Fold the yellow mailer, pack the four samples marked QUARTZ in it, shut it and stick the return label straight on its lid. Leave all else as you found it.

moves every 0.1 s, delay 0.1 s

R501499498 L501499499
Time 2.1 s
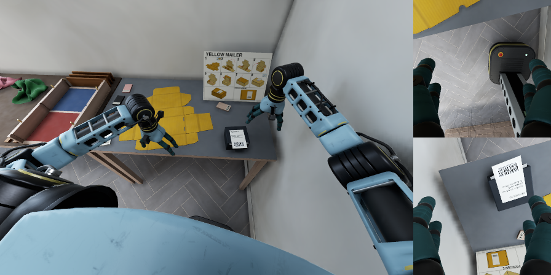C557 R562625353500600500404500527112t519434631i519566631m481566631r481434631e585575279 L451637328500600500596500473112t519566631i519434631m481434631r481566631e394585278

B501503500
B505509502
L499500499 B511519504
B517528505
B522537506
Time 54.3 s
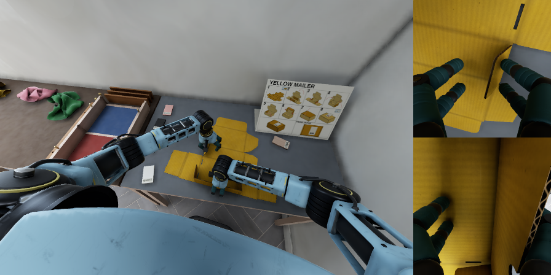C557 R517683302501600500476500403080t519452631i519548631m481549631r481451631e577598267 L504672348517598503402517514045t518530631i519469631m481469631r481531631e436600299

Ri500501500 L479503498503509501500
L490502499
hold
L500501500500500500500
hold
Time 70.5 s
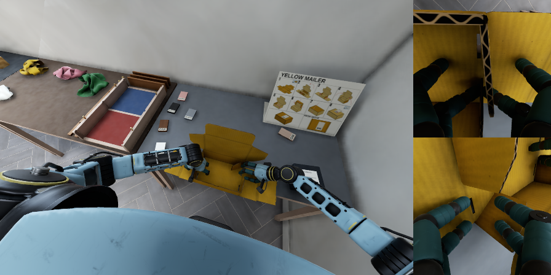C557 R551676313443577529430436534029t518478631i519523631m481525632r481478631e607598235 L491682322504599516404500527082t519549631i519451631m481492625r481507625e421604287

R531495476497495485500m500498500
R528496467500493480500m500498499
R524499455504491476500
R519501447508491474500
R514505442513493474500
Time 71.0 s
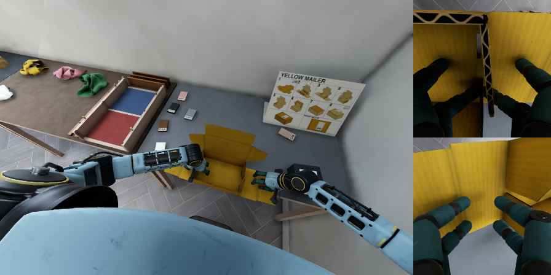C557 R563675300462589525414456527029t518478631i519523631m481523631r481478631e615591229 L491682322504599515404500527082t519549631i519451631m481492625r481507625e421604286

R510508440518496476500
R506511439523499478500
R503512442525501482500
R500508459520501488500
hold
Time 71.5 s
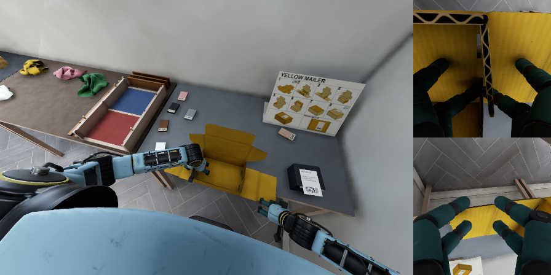C557 R568680275492585552403482515029t518478631i519523631m481523631r481478631e616586205 L491682323504599516404500527082t519549631i519451631m481492625r481507625e421604287

R499501494
hold
hold
R499515500504501498500 L499508498502499499500
R498530499508502496500 L499508498503499499500
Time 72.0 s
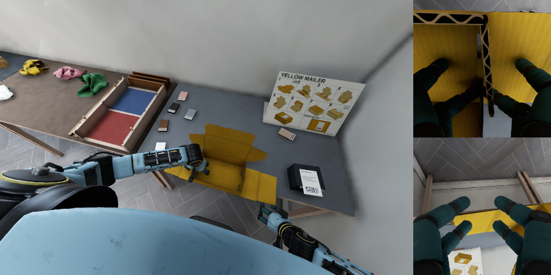C557 R568681273494583556402483514029t518478631i519523631m481523631r481478631e615587203 L491682322504599516404500526082t519549631i519451631m481492625r481507625e421604287

R498539499511503495500 L499509498504499499500
R498538501510503495500 L499510498504500499500
R500530506508502496500
R502522512506502497500 L498510499502499499500
R505511517
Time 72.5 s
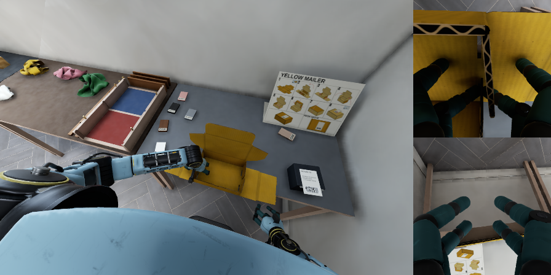C557 R568695275501574567402487515029t518478631i519523631m481523631r481478631e603599199 L491682323505598519404500527082t519549631i519451631m481492625r481507625e421604287

R506502520 Lt499499500
R506492517500500500500 Lt498499500r500490495
R506484512500499501500
R505477506500498502500 L499510499t498498501
R505472504500498502500 Lt498497501
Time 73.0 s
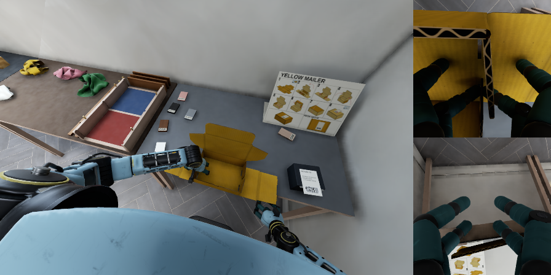C557 R570693281501573568402487515029t518478631i519523631m481523631r481478631e603599202 L491682322505598518403500526082t518549630i519451631m481492625r481507625e420604286

R503468505499497503500 Lt499497502r500491496
R501466506499497505500
R499465509497496507500m500499501 L498510499
R496465511496495508500
R493465516493495510500
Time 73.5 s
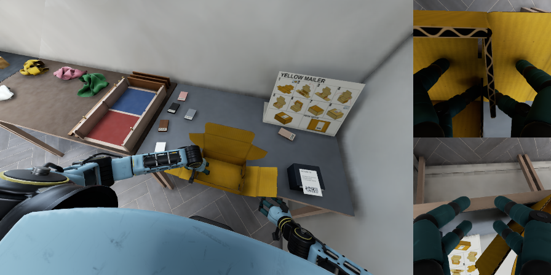C557 R571679283493575566402481511029t518478631i519523631m481523631r481478631e612590203 L491682323505598519403500525082t517550632i519452631m481493625r481507625e420604286

R490467519491495511500
R488470523488495513500
R486473525486494514500
R483475526485495515500
R481478526484495515500m500500499
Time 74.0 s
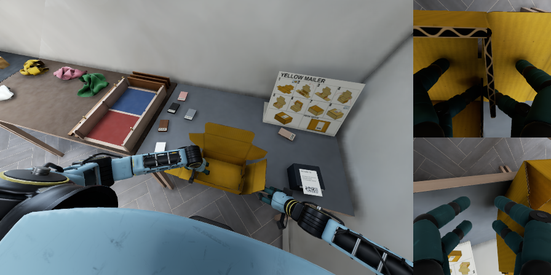C557 R566667291475581553406466508029t518478631i519523631m481522632r481478631e621580212 L491682323505598519403500525082t517550632i519452631m481493625r481507625e420604286

R478482525483496515500m500501499
R476485525482496515500
R474487523481498511500
R473488521481499507500
R472489517481500500500e487512541
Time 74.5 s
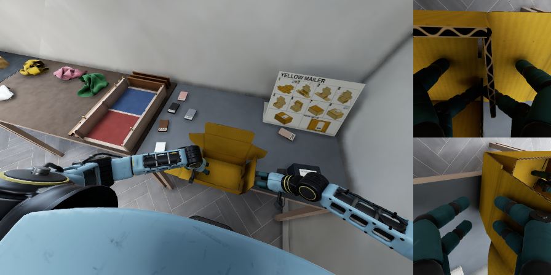C557 R556660300457585530414451515029t518478631i519523631m481522631r481478631e621580227 L491682322505598519403500525082t517550632i519452631m481493625r481507625e420604286

R473491514481500493500
R475494511484501486500
R477498509487501482500
R479500508490501479500
R482504507492501478500i500503501m500502501
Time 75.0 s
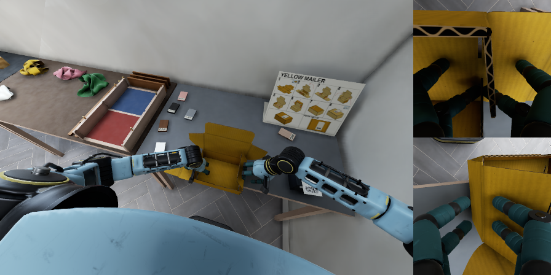C557 R546657305473596507408472526026t518478631i519520630m481520630r481478631e612586248 L491682322505598519403500525082t517550632i519452631m481493625r481507625e420604286

R485509505494501478500
R488515504495500479500i500505502m500504502
R493523502496500484500i500505502
R497528501m500503501
R499522500499500496500i500504501m500503501
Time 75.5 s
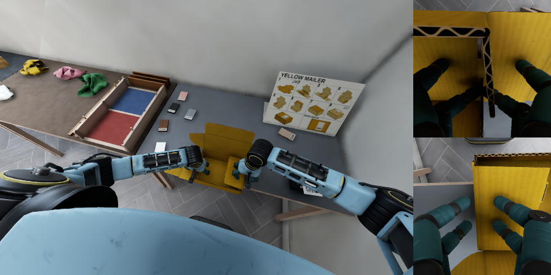C557 R542664306499600500404499527028t518478631i519523631m481522631r481478631e600590260 L491682322505598519403500525082t517549632i519451631m481493625r481507625e421604286

R500513500
Ri500502500
hold
Ri500500499
R500503499501501499500t500496500i500503499m500504500r500496500
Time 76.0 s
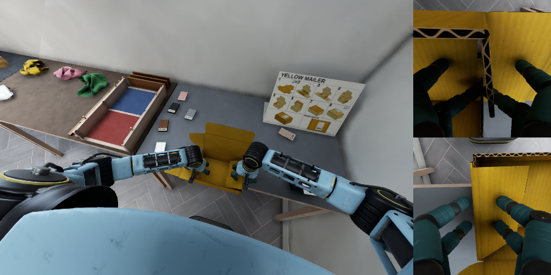C557 R542667306500600500404500527031t518478631i519525632m481524631r481478631e599591260 L491682322505598519403500525082t517549632i519451631m481493625r481507625e421604286

R499506497506500498500m500505500
R499510495511499496500
R498513493515499495500m500503500
R498515493517499495500
R498516493517499495500m500499500
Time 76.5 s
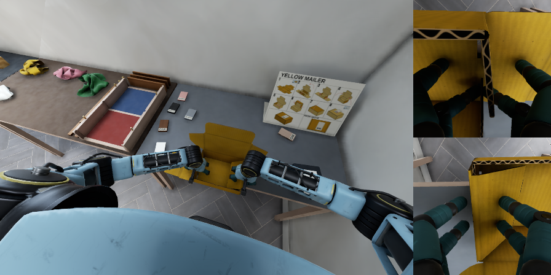C557 R542670305505599515404501527038t518474631i519529631m481528631r481474631e600593257 L491682322505598519403500525082t517549632i519451631m481493625r481507625e421604286

R498515494517499495500i500499501m500498500
R498515495517499495500i500498501
R499514496516500496500i500497501
R499511498511500497500i500496500
Ri500495500
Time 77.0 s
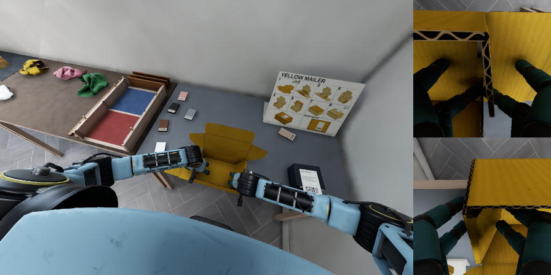C557 R541675304511593536403501526039t518474631i519529632m481527631r481474631e599596253 L491682322505598519403500525082t517549632i519451631m481493625r481507625e421604286

hold
Ri500495500
Ri500496499
Rt500505500i500497499m500494500r500506500
R502501499i500499499
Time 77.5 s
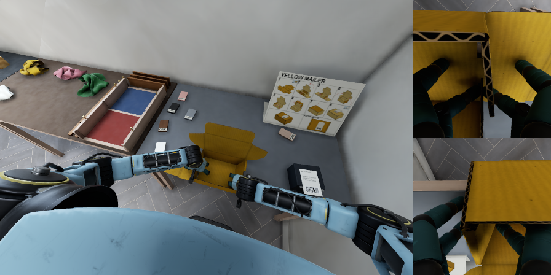C557 R541676303511592539403501526036t518474631i519526632m481527631r481474631e599598252 L491682322505598519403500525082t517549632i519451631m481493625r481507625e421604286

R503500499t500505500m500494500
R504500499t500505500i500499500m500494500r500506500
R504500499t500505500i500499500m500499500r500506500
R504500499t500505500i500499500r500506500
R504500499t500505500m500499499r500506500e504497501
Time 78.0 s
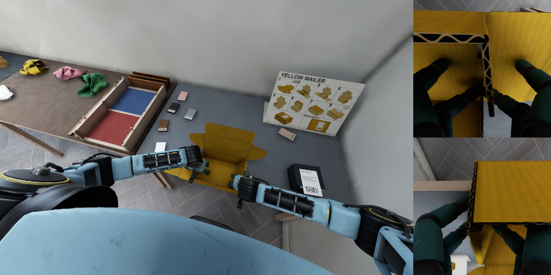C557 R542676303511592539403501526029t518482631i519528631m481522632r481483631e600597251 L491682322505598519403500525082t517549632i519451631m481493625r481507625e421604286

Rt500505500r500506500e503497501
Rt500505500r500506500
Rt500505500m500498499r500506500
Rt500505500r500501499
Rt500501500m500497499r500503499
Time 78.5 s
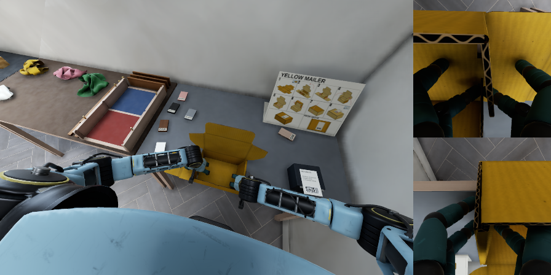C557 R543676303511592539403501526023t518489631i519529632m481524632r481489632e601597251 L491682322505598519403500525082t517549632i519451631m481493625r481507625e421604286

Rt500510495i500480494m500480493r500518491
Rt500520488i500464485m500465483r500532480
Rt500526483i500456476m500456474r500540470
Ri500459478m500459476
Ri500474486m500468480r500534472
hold
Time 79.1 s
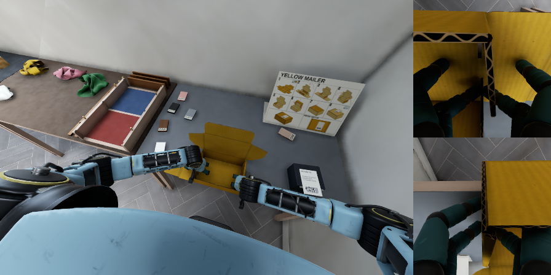C557 R544676303512591539404501526003t518495628i519514628m481514629r481495629e600596251 L491682322505598519403500525082t517550632i519452631m481493625r481507625e420604286

L498510499t501496500i500506500m500489506r500511506
R498499501 L498507499t501490500i500512500
L499503499
R499499500 L499498499501500500500t501488500i500513500
R499499500500500499500 L499492499500500500500t501488500i500513501
L499481499499500500500t501489500i500513500
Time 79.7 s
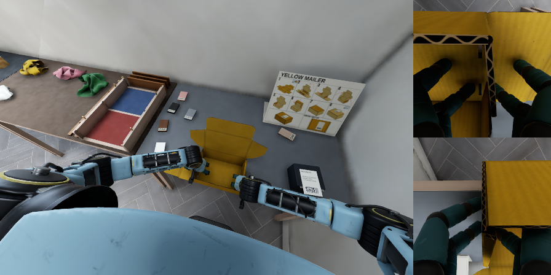C557 R544676302512592539403501526003t518495628i519514628m481514629r481495629e601596251 L491681322505598519403500526071t518544631i519457631m481483631r481517631e420604285

L500468499498500500500t500488500i500512500
R500500498 L502459498497501500500t500488500i500512500
L504454498497502501500t500488500i500512500
L510457497497508500500t500488500i500512500
L517464496497515499500t500495500i500503500m500503500r500497500
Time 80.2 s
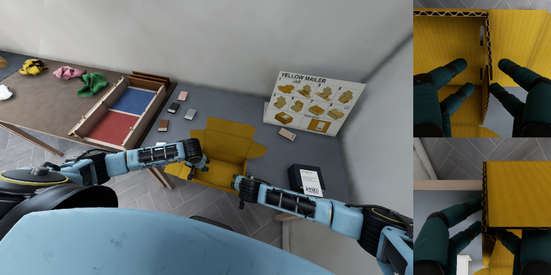C557 R544676302512591539404502526003t518496628i519515628m481514629r481495629e601596250 L492666321505599515404501527031t519524631i519477631m481482631r481518631e418600288

L527476494497525497500t500490496i500516494m500520492r500480492
L535486492498532495500t500480491i500530485m500534482r500466482
L540493490499537494500t500496501i500503501m500499501r500501501
L542496490499539493500t500505503i500494504m500494503r500506503
L543496490499540493500t500503502i500496503m500499501r500501501
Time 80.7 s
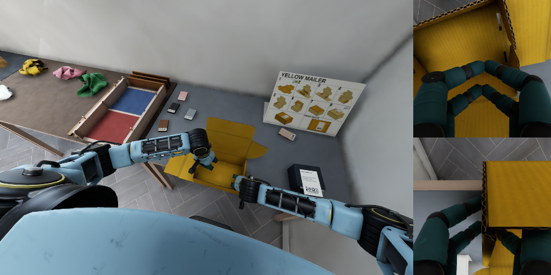C557 R544676302512591539404502526003t518496628i519515628m481514629r481496629e601596250 L503658319514599509419506559000t519509627i519496625m481494628r481506628e422599293

L543496490499540493500t500502501i500494503m500494502r500506502
L543497491500540493500
L542499493502540494500
L542501495504540495500
L541503496506539495500m500499500r500501500
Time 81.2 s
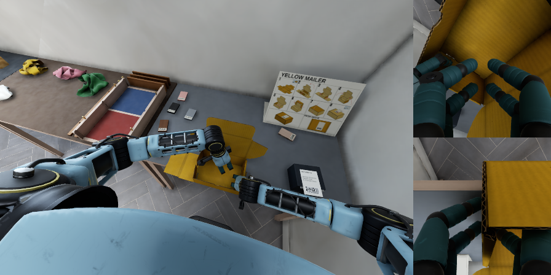C557 R544676302512591539404502526003t518496628i519515628m481514629r481495629e601596250 L522657315525597497467512594012t519514631i519486631m481486631r481514631e434598299

L540504498508537496500
L536506499509534497500
L526509500507526498500
L515511500505516498500
L506512500
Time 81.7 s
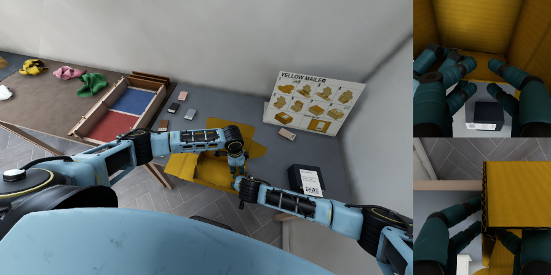C557 R544676302512591539404502526003t518496628i519515628m481514629r481496629e600596250 L539660315526596492522502597013t519514631i519485631m481485631r481514631e451596303

L501512499
L499509499
Rt500520487m500467479r500535471 L499505499
hold
L499504499500500501500r500500501
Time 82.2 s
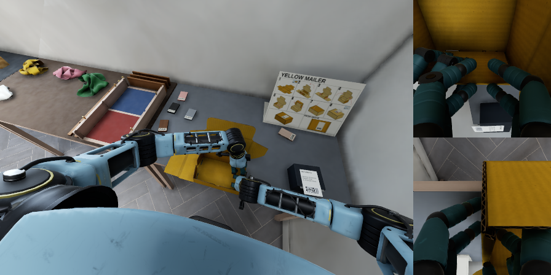C557 R544677302512591539404502526003t518496628i519515628m481514629r481495629e600597250 L540663315527596493526500597013t519514631i519485631m481485630r481514630e452597302

hold
Rt500516491i500480491m500474486r500528480 Lm500500501
Rt500505497i500493497m500491496r500510494 L499506499
Rt500499500i500501500m500501500r500499500 L499508499
Rt500497500i500503500m500503500r500497500 L499509499m500501501r500501501
Rt500496500i500505500m500505500r500496500 L500510499
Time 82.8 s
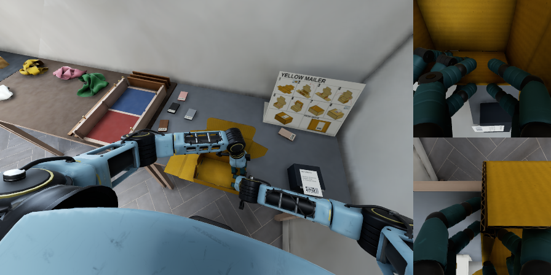C557 R544677302513591539404502526007t518494629i519516628m481516629r481493630e601597251 L540663315528596492526500597013t519514631i519485631m481485631r481514631e452597302

Rt500489501i500509501m500508501r500488500 L500510499
Rt500486502i500507502m500506502r500486501 L499511499
Rt500490502i500502502m500502501r500489501
Rt500496501i500497501m500498501r500495501
Ri500496501r500499501 Lm500500502r500501502
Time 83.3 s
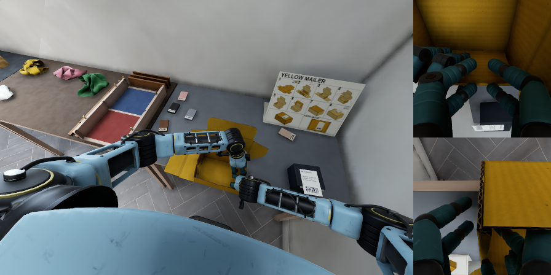C557 R544676303512591539404502526028t518480631i519523630m481522630r481480631e601597251 L541663316529595492526500596013t519514631i519485631m481486631r481514631e452597303

hold
Rr500501500
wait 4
R502500501
hold
hold
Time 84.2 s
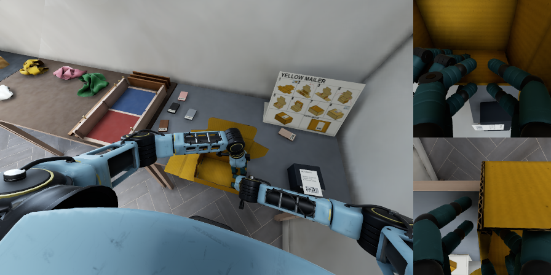C557 R544676303513591539404502526024t518480631i519520631m481520631r481480631e601596251 L541663316529595492526500596013t519514631i519485631m481486631r481514631e452597303

hold
Rt500493500i500507500m500507500r500493500 L499504499500500502500t500506500i500494499m500493501r500508501
Rt500488500i500512500m500512500r500488500 L499497499500499501500t500508500i500492500m500489501r500512501
R500499500 L496491499499495502500m500488501r500513501
R500498499 L491485499498489503500i500496500m500488501r500513501
L479484498495479504500m500496500r500503500
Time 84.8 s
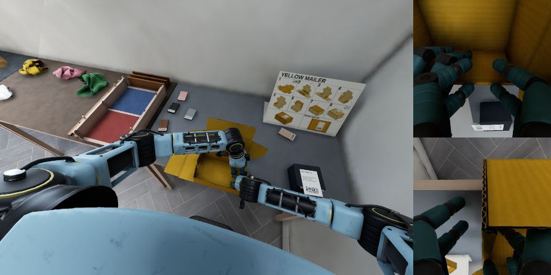C557 R544676302512592538404502526043t518470631i519529631m481529631r481471631e601596250 L540662315528596492525501597026t519521631i519479631m481479632r481522632e451597302

R499498498i500502500m500502500 L468487498492471504500m500501499r500498499
R499498499 L461491499491465504500m500503499r500496499
R499496500499500499500 L459494501491463503500
R499486501495500501500 L458497503492462504500
R498475501491500503500 L457499505493462505500
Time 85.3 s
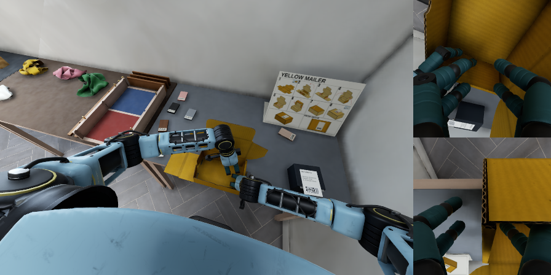C557 R544675302513592538404503526048t518468631i519532631m481532631r481468631e601596251 L526657315527596494478512597028t519522631i519478631m481477631r481524631e435598300

R497465503487500505500 L456500506493462506500r500499500
R493461506485500506500 L456501508494462506500
R486467512484500506500 L456502508494462506500
R478477518484499505500 L456503509495462506500
R471488524484500504500 L455503509495463506500
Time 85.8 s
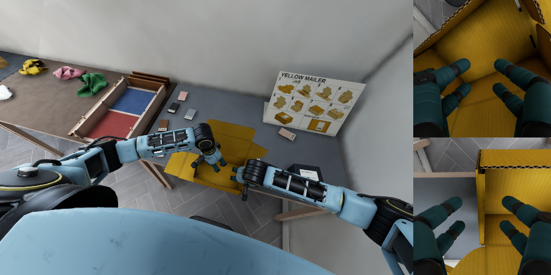C557 R542662304507597522403501526048t518468631i519532631m481532631r481468631e603591255 L509657318522598498433517572028t519522631i519478631m481477631r481523631e424598295

R468495527486500504500 L454503508495465505500
R471506523488500504500 L451504504496471503500
R478516517492500503500 L447506499498478500500
R488530509495500502500 L443509494501488497500
R495539503e481509503 L441512490503495495500
